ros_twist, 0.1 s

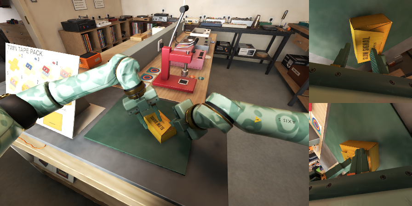R 531 12 65, 48 45 -76, -49 -58 -65, 0. L 525 89 63, -7 -41 -91, 49 -81 33, 46. Base. Camera 193 16 424, 76 15 -63, 19 -98 0

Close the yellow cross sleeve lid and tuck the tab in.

right_twist: {linear: {x: 0.000, y: 0.000, z: 0.000}, angular: {x: 0.00, y: 0.00, z: 0.00}}
right_gripper: {position: 0.000}
left_twist: {linear: {x: -0.013, y: 0.013, z: -0.001}, angular: {x: 0.00, y: 0.00, z: 0.00}}
left_gripper: {position: 0.046}
cmd_vel: {linear: {x: 0.000, y: 0.000}, angular: {z: 0.00}}
